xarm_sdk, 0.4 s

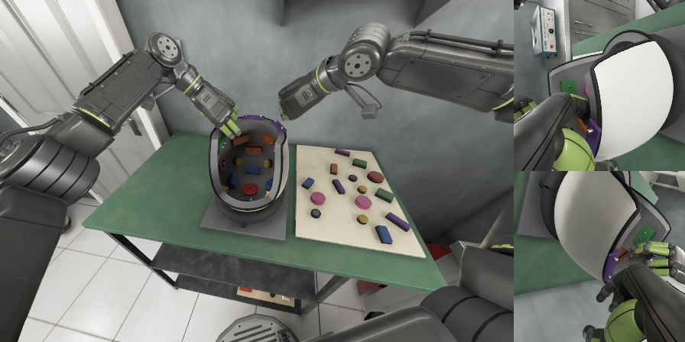R 552 -242 309, 88 -23 -42, -5 83 -55, 21, tips 15 22 124, 15 73 125, 6 43 74, -10 40 66, -22 39 59. L 582 -50 252, 49 -37 -79, 81 53 25, 47, tips 16 -15 124, 25 -76 125, 6 -76 125, -10 -41 62, -22 -39 55. Base. Camera 105 -22 509, 71 -18 -68, -24 -97 0
right.set_servo_cartesian([552.3, -242.2, 308.7, -127.2, 46.1, -133.1])
right.set_gripper_position(190)
right.move_thumb(14.9, 21.6, 124.4)
right.move_index(14.8, 72.7, 125.0)
right.move_middle(6.2, 43.5, 73.8)
right.move_ring(-10.0, 40.3, 65.7)
right.move_little(-21.6, 39.3, 59.2)
left.set_servo_cartesian([582.3, -50.0, 252.3, 162.4, 33.8, 113.2])
left.set_gripper_position(413)
left.move_thumb(15.9, -14.5, 124.1)
left.move_index(25.1, -76.3, 125.3)
left.move_middle(6.2, -76.0, 125.1)
left.move_ring(-9.8, -40.6, 62.0)
left.move_little(-21.7, -39.3, 55.4)
base.move(0.0, 0.0, 0.0)

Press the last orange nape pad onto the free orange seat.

right.set_servo_cartesian([550.7, -327.0, 237.3, -156.1, 41.8, -168.6])
right.move_thumb(14.9, 21.0, 124.6)
right.move_index(14.7, 72.7, 124.9)
right.move_middle(6.1, 43.7, 73.6)
right.move_ring(-10.0, 40.3, 65.3)
right.move_little(-21.2, 39.3, 58.9)
left.set_servo_cartesian([568.9, -42.1, 269.8, 161.8, 34.0, 114.0])
left.set_gripper_position(393)
left.move_thumb(14.8, -17.2, 124.1)
left.move_index(24.0, -76.2, 125.2)
left.move_middle(6.6, -76.8, 125.1)
left.move_ring(-9.8, -40.5, 64.9)
left.move_little(-21.2, -39.3, 57.3)
base.move(0.1, 0.0, 0.0)
